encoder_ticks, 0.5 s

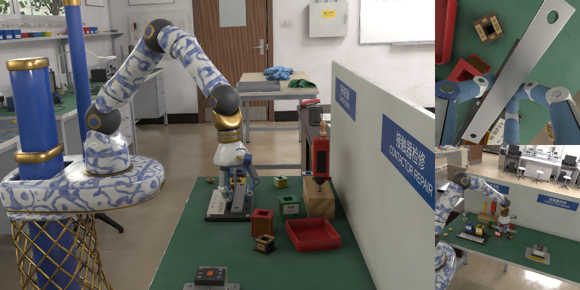R joints 12 38 -31 93 24 50 130, 498 -297 116, 9 -7 -99, -100 1 -9, 17, tips 0 -25 147, 6 11 141, -6 11 141. Torso joints 511. Base. Camera 574 -1365 545, -11 96 -26, 99 10 -4
2182,2475,1692,3103,2320,2613,3523,17,0,-25,147,6,11,141,-6,11,141,511,0,0,2048

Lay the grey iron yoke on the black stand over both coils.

1939,2221,1613,3332,2238,2457,3695,2,0,0,135,-6,-3,131,5,-3,131,511,0,0,2048
